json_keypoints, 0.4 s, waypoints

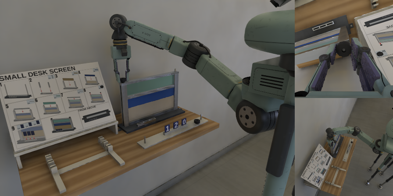R 796 171 1068, 0 0 -100, 30 95 0, 30. Base. Camera -51 633 1310, 77 -54 -34, -59 -81 -3
{"arm": {"points": [796.2, 170.8, 1187.6, 788.5, 146.7, 1067.7, 803.7, 194.4, 1067.6]}, "base": [0.0, 0.0, 0.000]}

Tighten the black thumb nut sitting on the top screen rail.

{"arm": {"points": [796.3, 170.7, 1187.6, 777.3, 163.5, 1067.6, 815.1, 177.9, 1067.6]}, "base": [0.0, 0.1, 0.000]}
